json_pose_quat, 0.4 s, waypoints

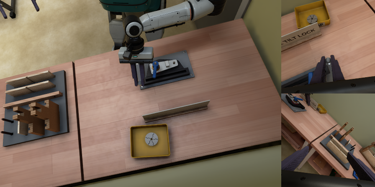R 333 -396 236, 71 44 -54, 69 -60 42, 128. L 557 172 84, 44 4 -90, 9 -100 1, 18. Base. Camera 867 346 867, -31 -19 -93, -17 97 -14
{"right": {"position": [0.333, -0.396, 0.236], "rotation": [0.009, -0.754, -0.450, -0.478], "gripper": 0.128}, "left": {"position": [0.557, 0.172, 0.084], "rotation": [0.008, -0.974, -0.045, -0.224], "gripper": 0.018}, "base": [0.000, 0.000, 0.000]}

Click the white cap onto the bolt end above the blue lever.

{"left": {"position": [0.485, 0.210, 0.122], "rotation": [0.015, -0.973, -0.068, -0.220], "gripper": 0.000}}
